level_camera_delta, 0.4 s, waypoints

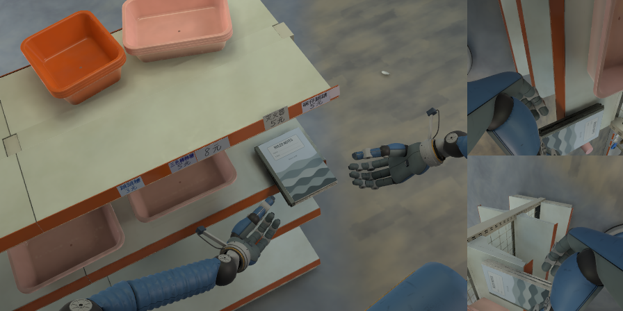R 298 1454 861, -100 4 -2, 3 99 11, 82, tips 26 20 198, 37 126 200, 7 128 200, -22 127 194. L -14 1448 698, 60 3 80, 15 -99 -8, 82, tips 26 -20 198, 37 -127 200, 7 -129 200, -22 -127 194. Camera 1523, -7 85 53, 100 8 0

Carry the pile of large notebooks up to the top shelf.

R493554497488497504492t500505500i500498500m500497500r500498500 L505560503492500483489t500493500i500504500m500505500r500502500
